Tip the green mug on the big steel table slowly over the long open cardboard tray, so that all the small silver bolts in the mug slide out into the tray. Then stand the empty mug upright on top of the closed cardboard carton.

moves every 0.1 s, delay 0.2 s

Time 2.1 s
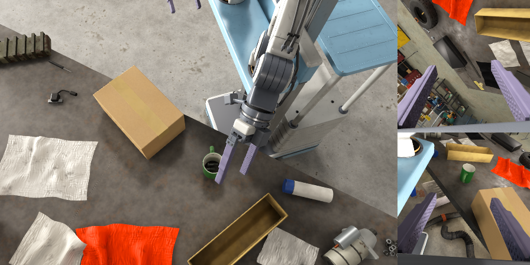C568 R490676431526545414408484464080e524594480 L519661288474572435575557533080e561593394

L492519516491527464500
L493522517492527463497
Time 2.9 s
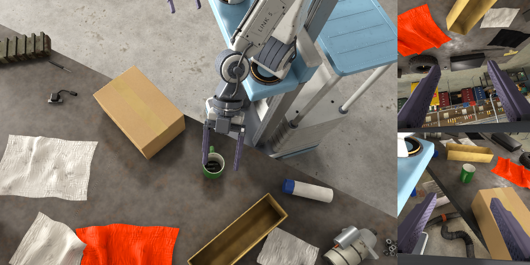C568 R491676431526545414408484464080e524594480 L513674298494572431594481472069e559593391

L492540527500523457500
L493542530502521457497
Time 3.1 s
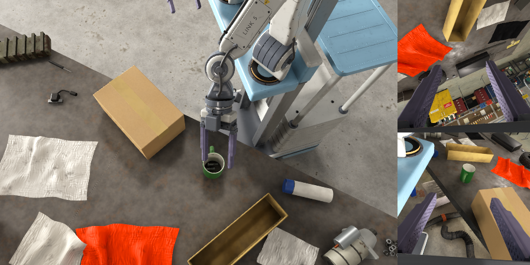C568 R491676431526545414408484464080e524594480 L512680302502571430582459460065e556593387

L494543532503520458500
L496544534505520458496
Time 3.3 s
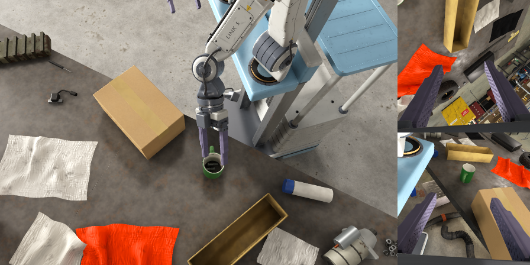C568 R491676431526545414408484464080e524594480 L511687306510569429564441451061e549594383

L498545536506520460500
L500546537507521461497
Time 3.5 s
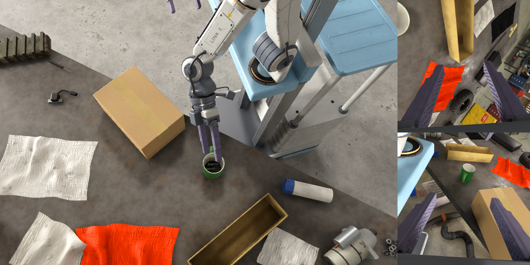C568 R491676431526545414408484464080e524594480 L509696312520566428536426443054e536597379

L501547537508522462500
L501547537509523463500
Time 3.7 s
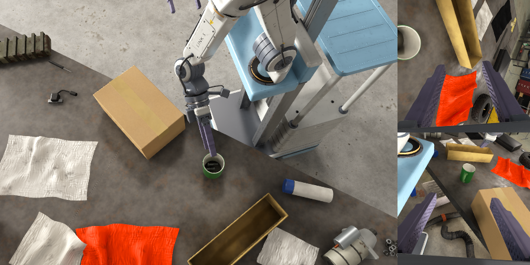C568 R491676431526545414408484464080e524594480 L509701317525564427518423438054e530599378

L501547536509525465500
L501547534509527466497
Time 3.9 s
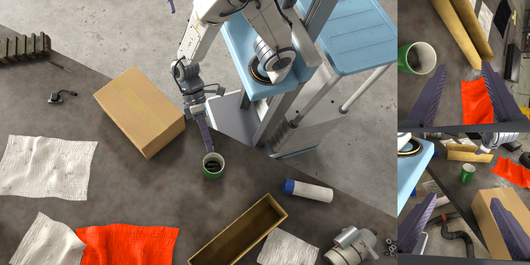C568 R491676431526545414408484464080e524594480 L509709323530561426493424435051e520604379

L502547532508530467500
L503547530508532468500
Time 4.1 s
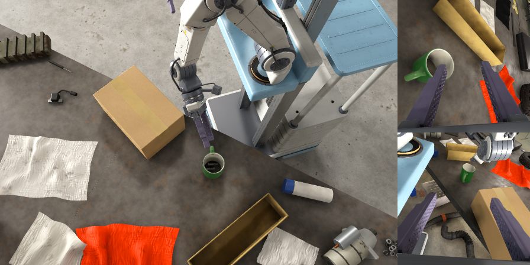C568 R490676431526545415408484464080e524594480 L509718330532557425464434434048e506613382

L503545528507534468500
L504543525506535469500
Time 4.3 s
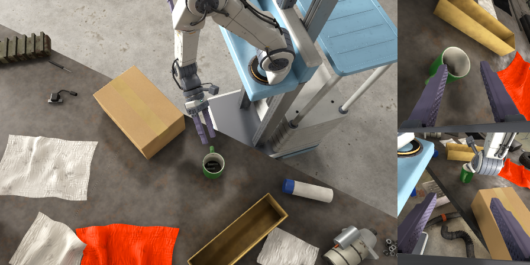C568 R490676431526545415408484464080e524594480 L509726335530555422442446440048e498620387

L504539520505534470500
L504535515504531473500
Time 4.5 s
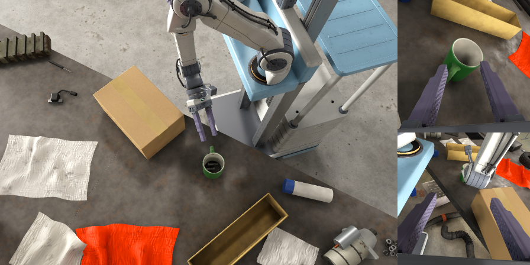C568 R491676431526545415408484464080e524594480 L510733340524553419422460451048e491628394

L504530510503527477500
L503525507502522481500
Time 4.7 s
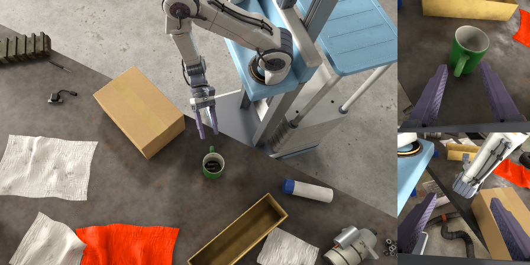C568 R490676431526545415408484464080e524594480 L511740343517551416409475467048e487637399

L502519505502516486500
L501513503502511490500
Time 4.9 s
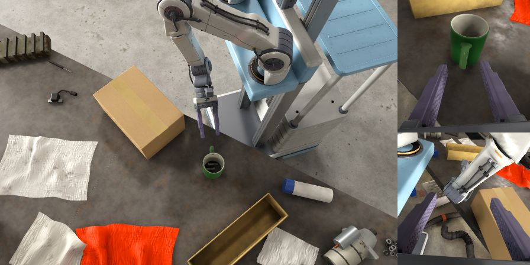C568 R490676431526545415408484464080e524594480 L511745345511551414403488481048e484643403

L501508501501506494500
hold
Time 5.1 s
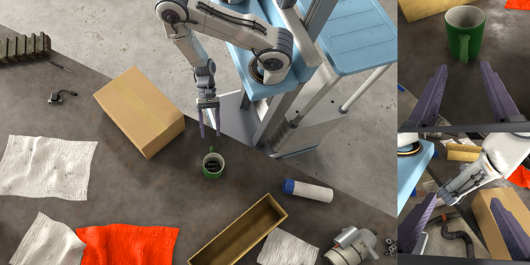C568 R490676431526545415408484464080e524594480 L511748345507551414401496490048e483647405

L500502500
hold
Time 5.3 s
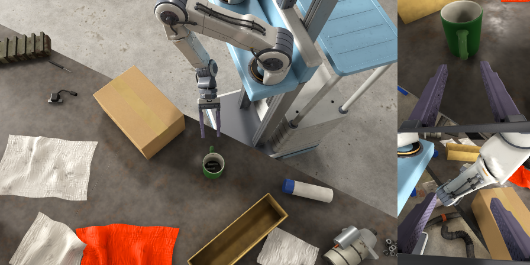C568 R491676431526545414408484464080e524594480 L512749346506551414400500493048e483648406

hold
hold
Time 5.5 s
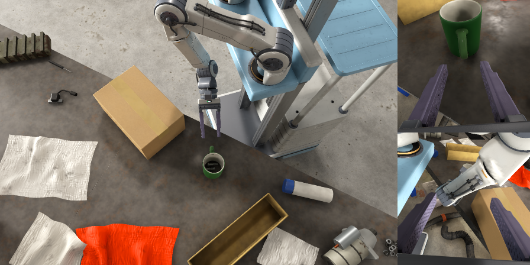C568 R491676431526545414408484464080e524594480 L512749346506551414400500494048e483648406

L500503495
L501506490
L501511481
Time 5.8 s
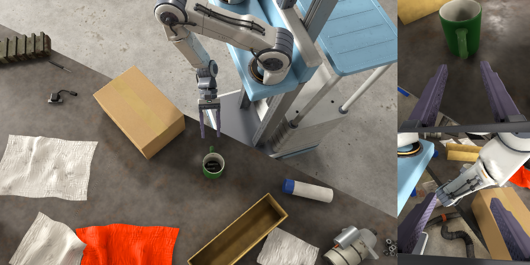C568 R491676431526545414408484464080e524594480 L512749346506551414400500494048e482648405

L502514476
L502514474
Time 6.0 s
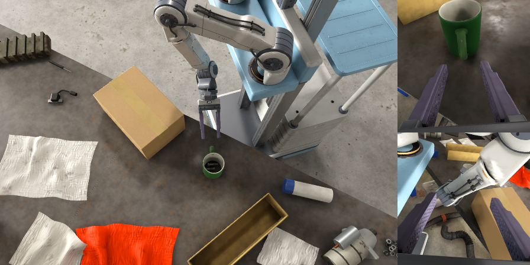C568 R490676431526545414408484464080e524594480 L512750344506551414400500493048e481650402

L502514476
L501512479
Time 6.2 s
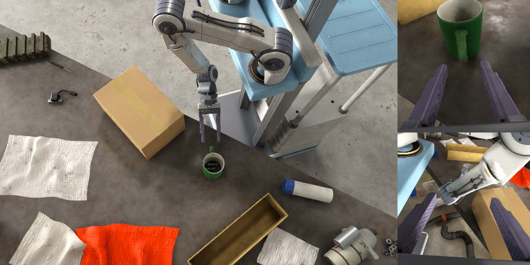C568 R490676431526545414408484464080e524594480 L512753340506551414400500493048e479653395

L501510483
L501507487
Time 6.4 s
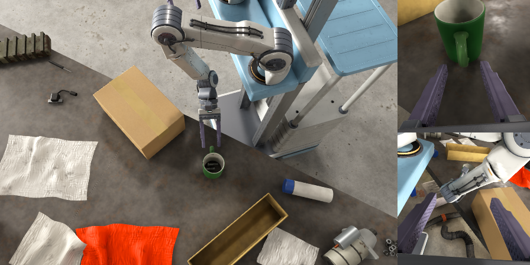C568 R491676431526545414408484464080e524594480 L512755336506551414400500493048e479656390

L501505491
hold
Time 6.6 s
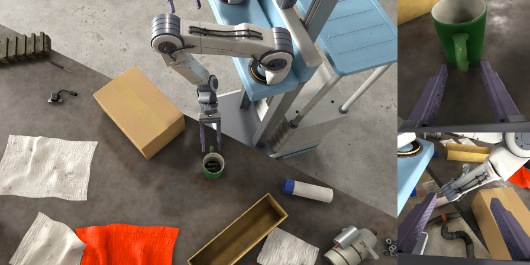C568 R490676431526545414408484464080e524594480 L512757333506551414400500493048e478658386

hold
hold
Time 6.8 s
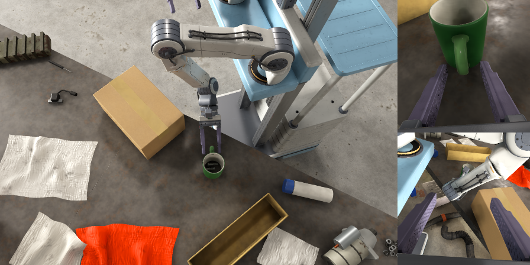C568 R491676431526545414408484464080e524594480 L512757332506551414400500493048e478658384

L500500500500501500460
L500500500500501500460
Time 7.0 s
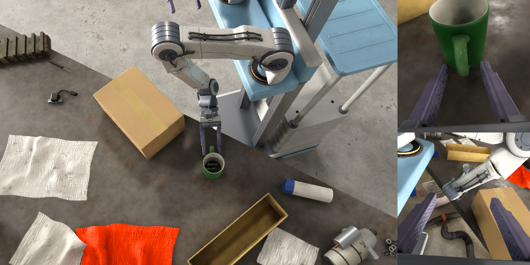C568 R490676431526545414408484464080e524594480 L513758331506551414400500493048e478658384

L500500500500500500460
hold
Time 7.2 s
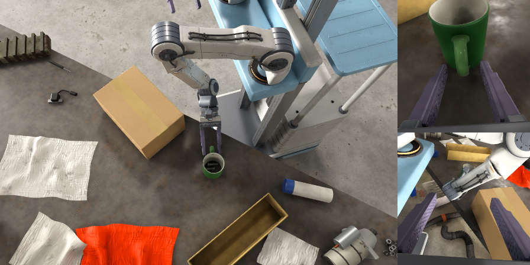C568 R490676431526545414408484464080e524594480 L512758331505551414400500494024e478659384

hold
hold
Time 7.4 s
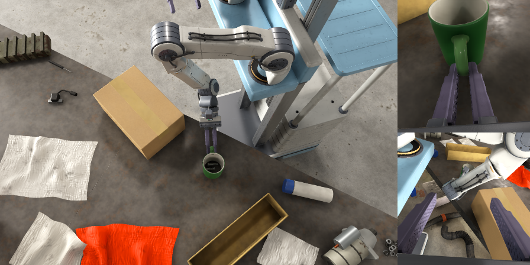C568 R490676431526545414408484464080e524594480 L512758331505551414400500494014e478659383

L500496500
L500490498
L500481494500499500500
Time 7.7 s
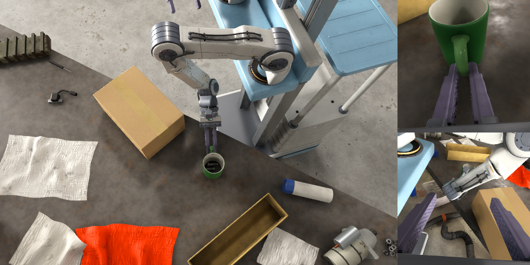C568 R490676431526545414408484464080e524594480 L512758331505551414400500494014e478658383

L501473489499498500500
L501465479499494500500
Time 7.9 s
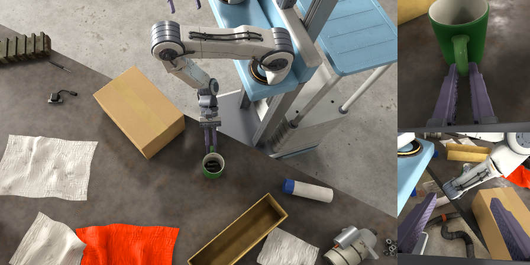C568 R490676431526545414408484464080e524594480 L512756331505552415400500494014e479657383

L502462469499491500500
L503462459499487500500
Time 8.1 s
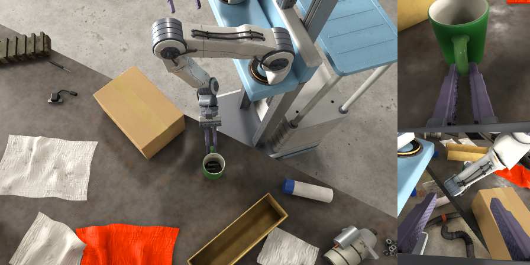C568 R490676431526545414408484464080e524594480 L512752329507552415400500492014e480653381

L503464453499485500500
L503468450499483501500
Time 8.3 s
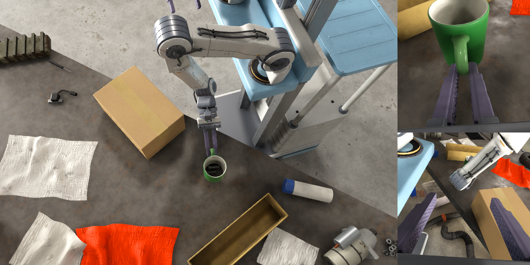C568 R490676431526545414408484464080e524594480 L513744322513552416401500485014e487640371

L503471449499483501500
L503474449499482503500
